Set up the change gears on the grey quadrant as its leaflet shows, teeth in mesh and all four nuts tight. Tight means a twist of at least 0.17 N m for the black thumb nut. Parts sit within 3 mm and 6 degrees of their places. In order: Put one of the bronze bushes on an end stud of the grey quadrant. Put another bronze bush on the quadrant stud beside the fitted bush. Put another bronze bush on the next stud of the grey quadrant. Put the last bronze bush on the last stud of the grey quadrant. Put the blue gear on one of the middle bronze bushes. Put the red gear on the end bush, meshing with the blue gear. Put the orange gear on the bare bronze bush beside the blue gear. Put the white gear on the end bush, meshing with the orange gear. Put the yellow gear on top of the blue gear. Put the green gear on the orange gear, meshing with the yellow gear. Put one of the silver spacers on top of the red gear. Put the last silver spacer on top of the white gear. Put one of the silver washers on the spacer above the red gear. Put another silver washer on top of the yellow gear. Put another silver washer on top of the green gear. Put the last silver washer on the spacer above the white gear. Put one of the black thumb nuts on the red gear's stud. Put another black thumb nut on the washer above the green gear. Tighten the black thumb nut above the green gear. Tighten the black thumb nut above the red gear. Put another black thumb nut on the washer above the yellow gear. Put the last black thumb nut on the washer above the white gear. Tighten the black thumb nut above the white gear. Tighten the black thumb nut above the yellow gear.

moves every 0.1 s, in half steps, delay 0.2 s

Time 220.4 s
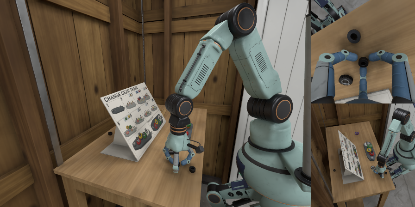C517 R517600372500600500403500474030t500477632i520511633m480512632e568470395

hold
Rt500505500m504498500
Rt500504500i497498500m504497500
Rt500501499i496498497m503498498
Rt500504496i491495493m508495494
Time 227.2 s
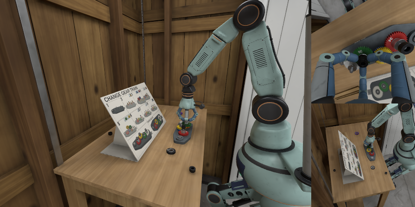C517 R542588448500600500404500474026t500478631i518510632m482510631e590461413

R500498500
R500494500t500499501m499501501
R500478500
R501462502
R503454501
R503456501
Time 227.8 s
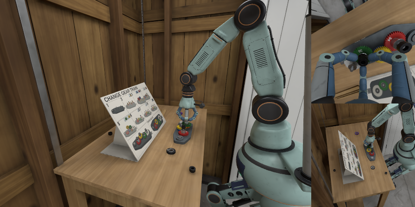C517 R541584448500600500404500474028t500477632i519510632m481511632e593460411

R501474502
R500492500
hold
hold
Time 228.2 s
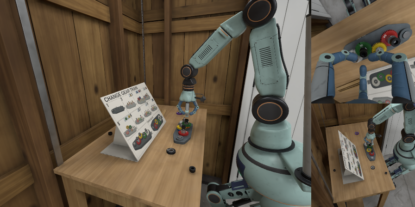C517 R542577448500600500404500474029t500477632i519510632m481511632e596459408

R500500500i501501501
Rt500493506i507504506m494504506
Rt500477514i522513515m478513515
Rt500460515i537522515m463521515
Rt500452508i543525508m456525508
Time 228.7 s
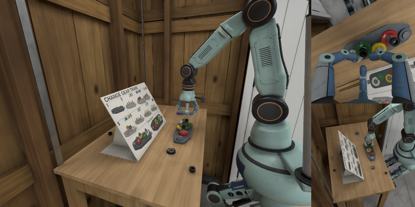C517 R542577448500600500404500474036t500474636i522513636m478513636e596459408

Rt500466502i530518501m470517501
Rt500478498i519511498m481511498
Ri508505498
Rm496502499
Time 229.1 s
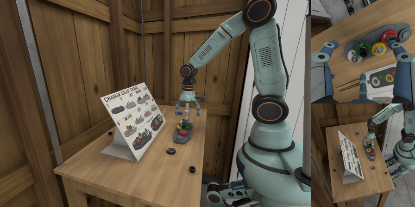C517 R542577448500600500404500474139t500423648i567539648m433539648e596459408

R500500500500496500500t500504500i495497500m505497500
R500500500500474500500t500515500i490494500m510494500
R500500500500452500500t500513500i490494500m509495500
R500500500500440500500t500509499i492495499m509495499
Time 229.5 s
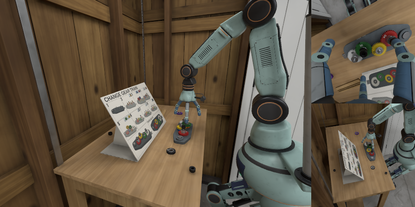C517 R542577448500600500405500470141t500421647i568539647m432539647e596459408

R498500501500438500500t500505499i491495499m509495499
R498500501500438500500t500504500i491495500m509495500
R500500500500438500500t500505500i490494500m510494500
R500500500500438500500t500506500i489494500m510494500
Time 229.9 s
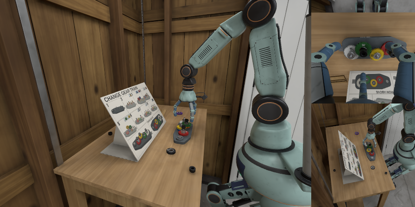C517 R542577448500600500431500428111t500435647i554531647m446531647e596459408

R500500500500442500500t500508500i490494500m510494500
R500500500500464500500t500508500i490494500m510494500
Rt500508500i490494500m510494500
Rt500508500i490494500m510494500
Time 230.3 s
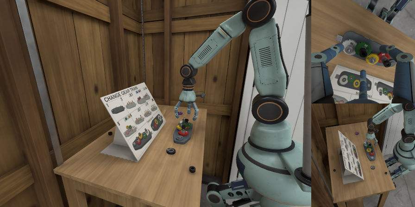C517 R542577448500600500464500407088t500443647i543525647m457525647e596459409

Rt500508500i490494500m510494500
Rt500509500i489494500m511494500
Rt500512500i489494500m511494500
Rt500512500i490494500m511494500
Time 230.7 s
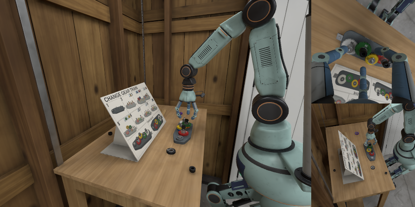C517 R542577448500600500464500407064t500453647i531518647m469518647e596459409

Rt500512500i495497500m505497500
Rt500512500i496498500m504497500
Rt500510500m501499500
Rt500507498i489493496m511493496
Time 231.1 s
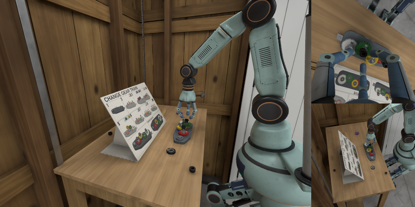C517 R542577448500600500464500407042t500466647i523513647m477513647e596459409

R502510499t500505500i499499500m501500500
R502524499t500507497i491495496m509495496
R502528499t500501501i504503502m496503502
R502526499
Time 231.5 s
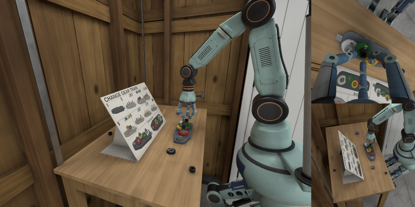C517 R542579448500600500464500407027t500475646i517510645m483510645e596459409

R500516500m495503502
R500506500
hold
Ri501500500
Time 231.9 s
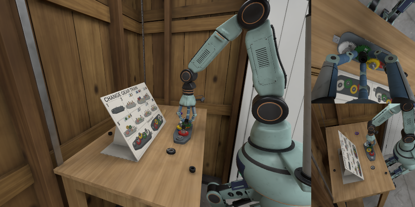C517 R542583448500600500464500407032t500476647i520512647m480512647e593460411

Rt500504500i496498500m503498500
Rt500505500i495497500m504497500
Rt500505500m504497500
Rt500505500i495497500m505497500
Rt500505500i495497500m501500500
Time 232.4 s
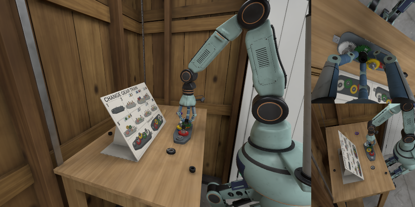C517 R542583448500600500464500407024t500480647i517510647m482510647e593460411

Rt500505500i495497500
Rt500502499i497498498m503498498
Rt500505497i493496496m509495496
Rt500508496i490494494m513492494
Rt500508496
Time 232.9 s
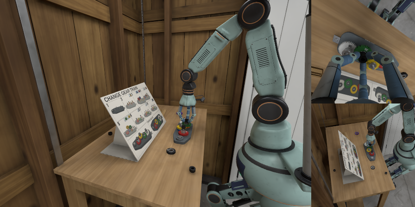C517 R542583448500600500464500407019t500483647i514508647m484510647e593460411

Rm511493495
R500500500500502500500
R498500501500534500500
R498500501500576500500
R498500501500600500500i488495494
R498500501500606500500t500509496i487494493m512491494
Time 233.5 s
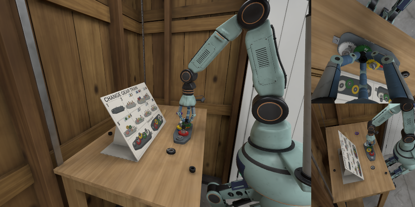C517 R542583448500600500448500415018t500483646i514507647m485509647e593460411

R499500503500606500500t500510495i485493492m513491493
R499500503500608500500t500511495m513490493
R499500503500606500500
R499500503500606500500
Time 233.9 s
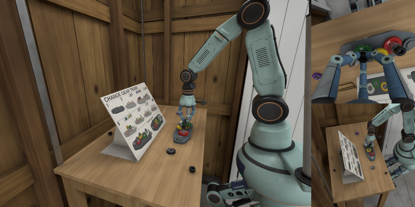C517 R542583448500600500403500477017t500484646i514508647m485509647e593460411

R499500503500606500500i484493491
R499500503500606500500
R501500502500606500500
R501500502500608500500
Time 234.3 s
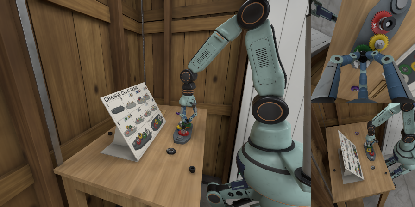C517 R542583448500600500410500545017t500483646i514507647m486509646e592460411

R501500502500608500500
R501500502500606500500
R501500502500606500500
R501500502500606500500
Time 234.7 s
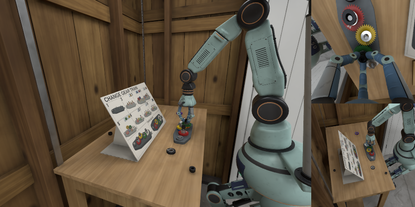C517 R541583448500600500479500598017t500483646i514507647m485508647e592460411

R503500501500606500500
R503500501500606500500
R503500501500606500500
R503500501500606500500
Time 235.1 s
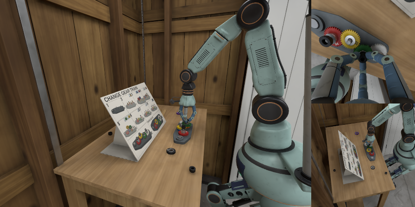C517 R541583448500600500546500589017t500483647i514507646m485508647e592460411

R502500499500608500500
R502500499500608500500
R500500500500606500500
R500500500500602500500
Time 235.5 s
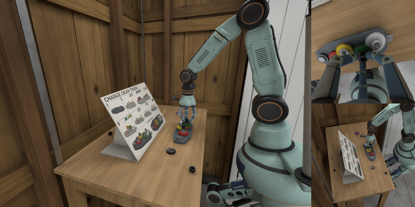C517 R542583448500600500598500520017t500483647i513507646m485508647e592460411

R500500500500570500500
R500500500500530500500
Rt500508496i489496495m510494495
Rm509494495
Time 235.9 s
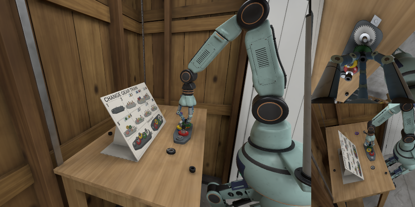C517 R542584448500600500592500461017t500483646i513508646m485508647e592460411

Rt500507497i491496496m508495496
Rt500503499i496498498m504498498
Rt500499500i501500500m499500500
Rt500497500i502501500m498501500
Rt500495500i504502500m496502500
hold
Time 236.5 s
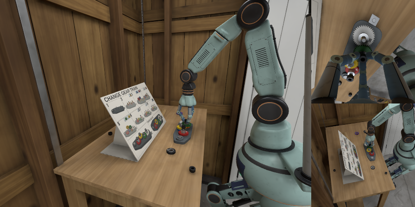C517 R542583448500600500592500460020t500482647i515509647m483509647e592460411

Ri504502500
Rm499501500
R500500500500496500500
R500500500500462500500
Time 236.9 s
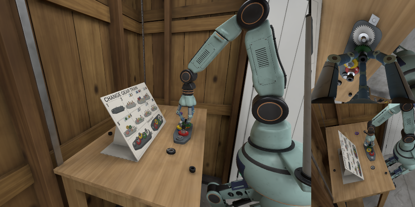C517 R542584448500600500592500460028t500478647i518511647m480511647e592460411

R500500500500418500500
R500500500500396500500
R500500500500390500500m501500500
R500500500500388500500
